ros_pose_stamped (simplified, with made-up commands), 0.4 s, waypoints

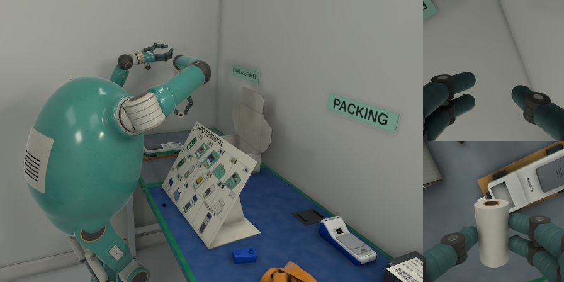R 500 99 218, 0 -1 -100, -72 69 0, 25, tips 0 -22 146, 12 21 146, -12 20 146. L 568 280 492, 95 -19 23, 7 89 46, 33, tips 0 26 146, 12 -24 147, -12 -25 147. Base. Camera -538 -1080 659, 68 64 -35, 69 -72 4
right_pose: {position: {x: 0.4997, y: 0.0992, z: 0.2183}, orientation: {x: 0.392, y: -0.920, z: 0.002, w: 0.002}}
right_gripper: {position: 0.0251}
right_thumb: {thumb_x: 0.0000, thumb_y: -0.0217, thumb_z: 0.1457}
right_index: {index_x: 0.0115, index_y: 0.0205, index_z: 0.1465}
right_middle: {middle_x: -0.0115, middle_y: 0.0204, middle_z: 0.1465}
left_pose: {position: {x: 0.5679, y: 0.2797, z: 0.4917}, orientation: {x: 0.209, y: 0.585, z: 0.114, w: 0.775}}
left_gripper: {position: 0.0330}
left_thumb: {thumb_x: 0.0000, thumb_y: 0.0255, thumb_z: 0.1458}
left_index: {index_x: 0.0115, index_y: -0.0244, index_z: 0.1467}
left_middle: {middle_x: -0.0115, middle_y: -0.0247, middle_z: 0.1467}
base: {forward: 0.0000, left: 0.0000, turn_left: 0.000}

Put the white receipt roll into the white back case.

right_pose: {position: {x: 0.4912, y: 0.1170, z: 0.1216}, orientation: {x: 0.504, y: -0.864, z: -0.001, w: 0.000}}
right_gripper: {position: 0.0103}
right_thumb: {thumb_x: 0.0000, thumb_y: -0.0154, thumb_z: 0.1439}
right_index: {index_x: 0.0115, index_y: 0.0158, index_z: 0.1450}
right_middle: {middle_x: -0.0115, middle_y: 0.0157, middle_z: 0.1450}
left_pose: {position: {x: 0.5680, y: 0.2793, z: 0.4914}, orientation: {x: 0.209, y: 0.585, z: 0.114, w: 0.775}}
left_gripper: {position: 0.0329}
left_thumb: {thumb_x: 0.0000, thumb_y: 0.0252, thumb_z: 0.1458}
left_middle: {middle_x: -0.0115, middle_y: -0.0243, middle_z: 0.1467}
base: {forward: 0.0000, left: -0.0001, turn_left: 0.000}
